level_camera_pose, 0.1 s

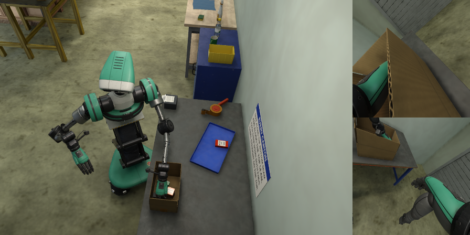R -515 1378 776, 0 100 0, 65 0 -76, 96, tips 15 -10 123, 21 104 124, 4 104 126, -12 105 122, -28 103 103. L -64 1602 676, 1 100 -1, 12 0 99, 41, tips 15 -19 125, 23 -74 125, 6 -74 125, -10 -40 66, -22 -39 59. Base. Camera 2457, 2 76 65, 100 -3 0
R371844444500600500565500424096t500500500i500500500m500500500r500500500l500500500 L484900419501600499512500599041t500500500i500500500m500500500r500500500l500500500 B500500500

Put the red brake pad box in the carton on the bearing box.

Ri500501500 L484892419501600500512500599041
